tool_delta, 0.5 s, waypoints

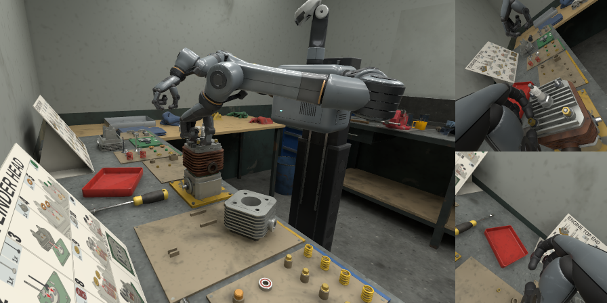R -238 143 986, 0 100 0, -83 0 -56, 9, tips 17 28 107, 26 64 109, 6 43 74, -13 40 67. L -80 203 712, 0 100 -2, 79 -1 -61, 7, tips 18 -30 107, 25 -63 109, 6 -44 75, -13 -40 67. Base. Camera 379, 1 29 96, 100 -4 0

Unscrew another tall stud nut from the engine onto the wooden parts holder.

R500500500t500499500i500500500m500500500r500500499 L502497499501501545499t500500500i500501500m500500500r500500500 B500500500
